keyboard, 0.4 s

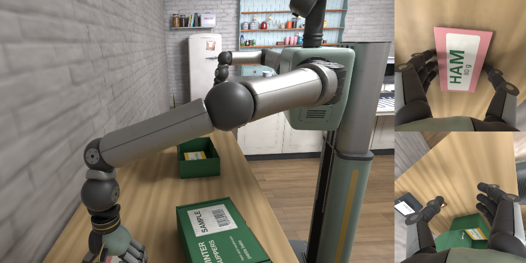R 73 386 1391, -24 97 5, 91 24 -34, 65, tips 0 -42 145, 23 41 146, 0 41 146, -23 41 147. L -211 524 451, 0 100 1, -100 0 -5, 101, tips 0 61 145, 23 -59 146, 0 -59 146, -23 -58 146. Base. Camera 541, -1 34 94, 100 3 0

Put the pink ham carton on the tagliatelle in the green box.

L> r1 s1 x22 thumb 0 -3 0 index 0 7 0 middle 0 7 0 ring 0 6 0
